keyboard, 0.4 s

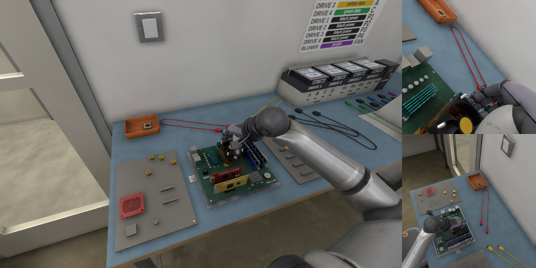R 95 423 402, -10 100 -1, -37 -2 93, 59, tips 13 3 104, 17 75 105, 3 74 105, -11 74 102. Base. Head -30 42. Camera 476, 0 67 74, 100 0 0

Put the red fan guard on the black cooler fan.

> r18 z11 thumb -1 -4 0 index 0 5 0 middle 0 5 0 ring 1 5 0
